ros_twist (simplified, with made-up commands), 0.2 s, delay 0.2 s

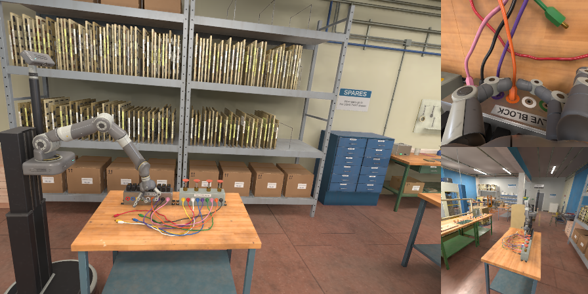R 708 24 55, 24 -3 -97, -97 3 -24, 7, tips 0 -16 158, 30 121 160, 0 14 160, -30 121 160. Base. Camera 863 -1673 925, 18 95 -24, 98 -17 8

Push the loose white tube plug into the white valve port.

twist: {linear: {x: -0.040, y: -0.067, z: 0.094}, angular: {x: 0.00, y: 0.06, z: 0.19}}
gripper: {position: 0.016}
thumb: {thumb_x: 0.000, thumb_y: 0.000, thumb_z: 0.000}
index: {index_x: 0.000, index_y: 0.004, index_z: -0.005}
middle: {middle_x: 0.000, middle_y: 0.000, middle_z: 0.000}
ring: {ring_x: 0.000, ring_y: 0.000, ring_z: 0.000}
cmd_vel: {linear: {x: 0.000, y: 0.000}, angular: {z: 0.00}}
